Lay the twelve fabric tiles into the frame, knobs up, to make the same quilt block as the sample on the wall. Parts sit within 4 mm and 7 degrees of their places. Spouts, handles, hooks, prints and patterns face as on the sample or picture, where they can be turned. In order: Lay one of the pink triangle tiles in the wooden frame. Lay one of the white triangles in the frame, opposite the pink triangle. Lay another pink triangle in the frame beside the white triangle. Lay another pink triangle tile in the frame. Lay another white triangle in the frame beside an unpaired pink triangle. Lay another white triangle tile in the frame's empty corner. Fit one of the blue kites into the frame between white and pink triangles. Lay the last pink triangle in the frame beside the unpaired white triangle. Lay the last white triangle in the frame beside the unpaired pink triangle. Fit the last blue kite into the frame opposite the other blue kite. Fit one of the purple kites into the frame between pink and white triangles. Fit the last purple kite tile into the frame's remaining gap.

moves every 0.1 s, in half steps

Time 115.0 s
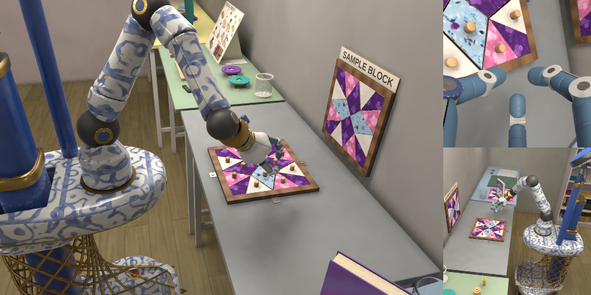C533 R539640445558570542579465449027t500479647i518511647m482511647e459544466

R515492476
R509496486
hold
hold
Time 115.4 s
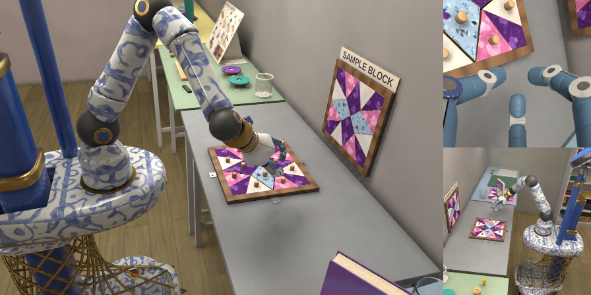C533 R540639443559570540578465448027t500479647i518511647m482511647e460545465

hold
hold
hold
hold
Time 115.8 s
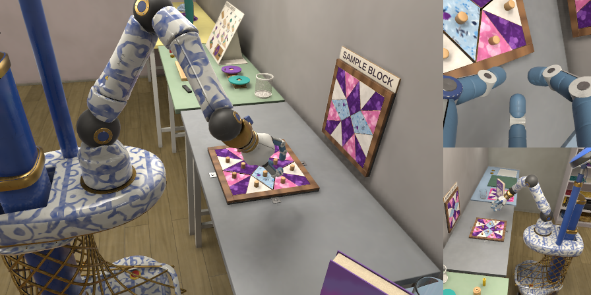C533 R540639443559570540578465448027t500479647i518511647m482511647e460545465

hold
hold
hold
hold
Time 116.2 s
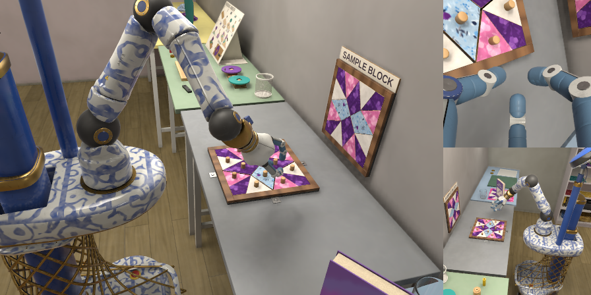C533 R540639443559570540578465448027t500479647i518511647m482511647e460545465

done
